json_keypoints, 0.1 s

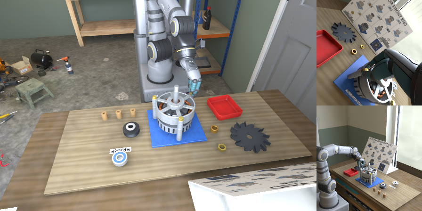R 418 59 129, -2 0 -100, 99 11 -2, 1, tips 13 29 104, 13 50 105, 6 37 56. Base. Camera 913 -127 527, -74 10 -67, 14 99 -1
{"arm": {"points": [420.8, 59.9, 249.2, 407.8, 58.2, 129.5, 429.1, 60.6, 129.1], "thumb": [13.4, 29.4, 104.4], "index": [13.5, 49.9, 105.4], "middle": [5.6, 36.7, 55.9]}, "base": [0.0, 0.0, 0.000]}

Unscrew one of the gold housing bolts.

{"arm": {"points": [420.0, 59.9, 250.1, 411.8, 53.5, 130.2, 427.1, 66.4, 130.1], "thumb": [13.5, 40.4, 100.4], "index": [15.3, 38.3, 101.5], "middle": [5.6, 36.7, 54.2]}, "base": [-0.2, -0.1, -0.001]}
